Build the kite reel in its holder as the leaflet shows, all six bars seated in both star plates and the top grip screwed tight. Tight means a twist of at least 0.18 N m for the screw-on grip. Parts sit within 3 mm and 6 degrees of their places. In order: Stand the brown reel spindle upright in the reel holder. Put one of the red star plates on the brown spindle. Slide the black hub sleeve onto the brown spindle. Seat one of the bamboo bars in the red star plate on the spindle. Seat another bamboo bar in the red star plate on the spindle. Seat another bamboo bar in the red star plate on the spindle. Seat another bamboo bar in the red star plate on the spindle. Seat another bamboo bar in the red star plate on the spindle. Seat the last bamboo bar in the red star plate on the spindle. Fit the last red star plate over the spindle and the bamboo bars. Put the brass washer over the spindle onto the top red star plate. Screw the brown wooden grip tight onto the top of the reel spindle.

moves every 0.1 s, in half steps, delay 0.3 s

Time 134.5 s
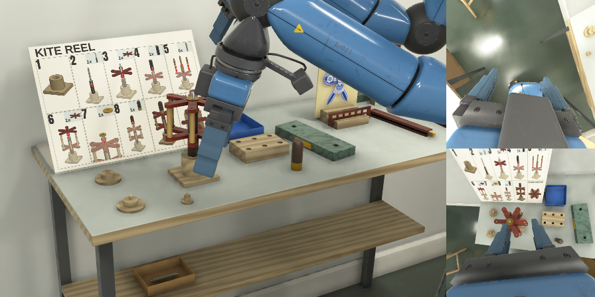C523 R504589603463584538576504565046e597571564 L497595466474597505518500598094e585568455

R568580515478516485500
R568580515478516485500
R568582515478518485500
R567582513478518485500
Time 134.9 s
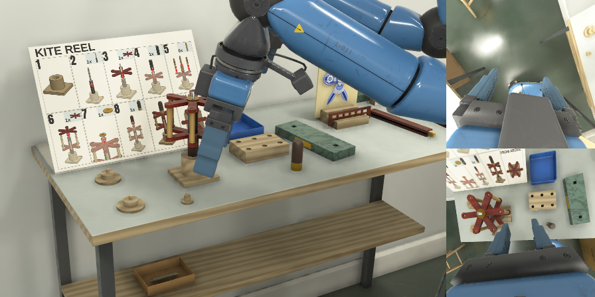C523 R519608606477593527584505554046e605573564 L497595466474597505518500598094e585568455

R565578512480516486500
R558568513482514487500
R548556510485512490500
R534540508490508493500
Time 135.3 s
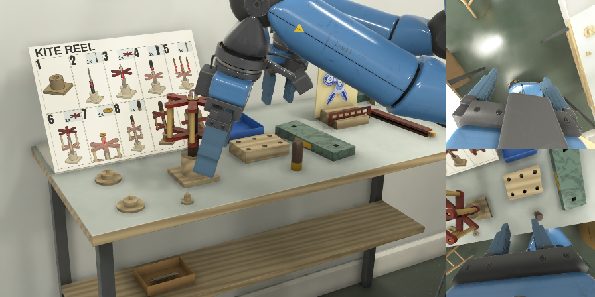C523 R534626609491599513591503542046e610573565 L497595466474597505518500598094e585568455

R522524504494504495500
R508514502496502498500
R503510499
R500506500
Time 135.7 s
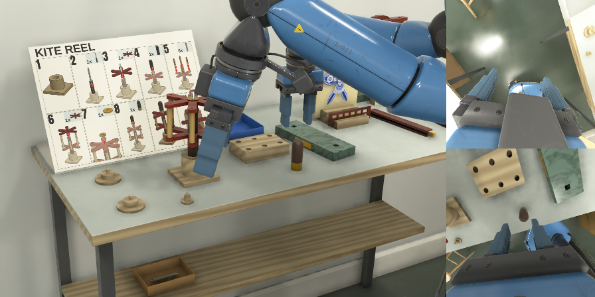C523 R545639612499600502594500533046e611574565 L497595466474597505518500598094e585568455

R500504500
hold
hold
hold
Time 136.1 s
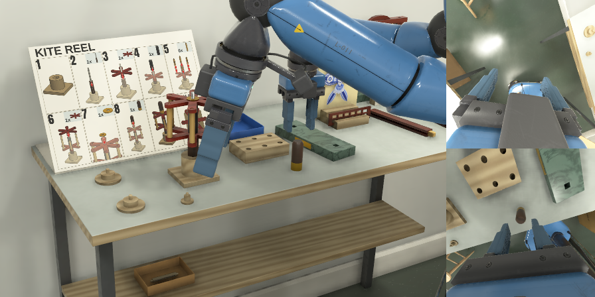C523 R546642612500600500595500532046e611573566 L497595466474597505518500598094e585568455

R500510500
R502526501
R502546501
R501560503
